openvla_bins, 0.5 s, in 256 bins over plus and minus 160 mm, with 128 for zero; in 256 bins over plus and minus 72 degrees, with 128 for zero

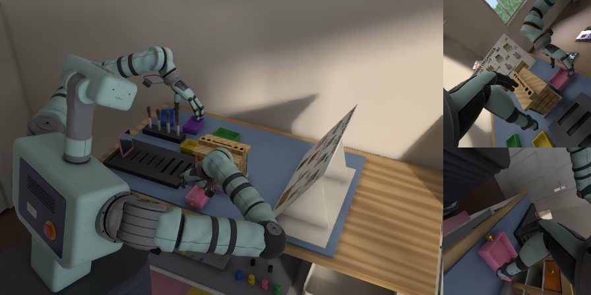R -81 132 1462, 12 59 80, -91 -26 33, 74, tips 13 -4 105, 18 82 106, 3 83 105. L -112 -108 1508, 6 84 54, -86 -23 46, 75, tips 13 4 105, 18 -83 105, 3 -82 106. Base. Camera 1799, 2 -82 -58

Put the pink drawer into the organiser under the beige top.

128 132 131 128 128 128 233 128 128 128 128 128 128 128 128 128 128 128 128 128 128 128 235 128 128 128 128 128 128 128 128 128 128 128 128
